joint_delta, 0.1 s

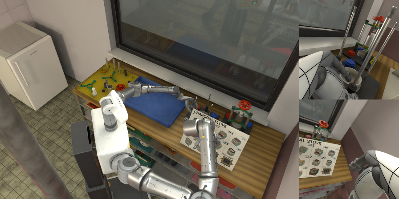R joints 82 66 -41 116 -104 101 -117, 534 -176 1254, 0 0 -100, 100 0 0, 104, tips 9 -10 133, 25 112 135, 6 113 135, -11 113 131. L joints 32 52 -33 69 114 -34 3, 734 351 860, 9 -81 -58, -100 -9 -3, 17, tips 15 -27 134, 16 -74 135, 7 -47 77, -11 -44 69. Torso joints 775. Base. Camera 58 -798 2407, 17 65 -74, 96 -26 -1

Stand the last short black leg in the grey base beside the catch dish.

R500500500501500501501500t500500500r500500500 L488591427606444602661501t500502500i500499500m499500502r500501502 B500500500
